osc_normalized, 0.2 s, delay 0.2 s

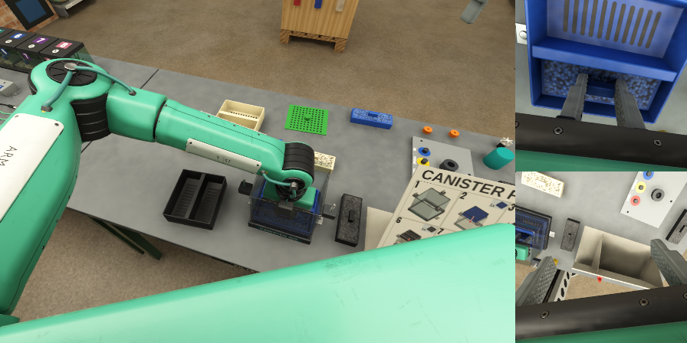R 457 -471 465, 0 0 -100, 0 -100 0, 110. L 371 -136 50, 0 1 -100, -47 -88 -1, 31. Base. Camera 125 -17 632, 55 -11 -83, -19 -98 0

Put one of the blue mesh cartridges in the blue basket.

[0.000, 0.000, 0.000, 0.000, 0.000, 0.000, -1.00, -0.001, -0.006, 0.000, 0.000, 0.000, 0.000, 0.17, 0.000, 0.000, 0.000]
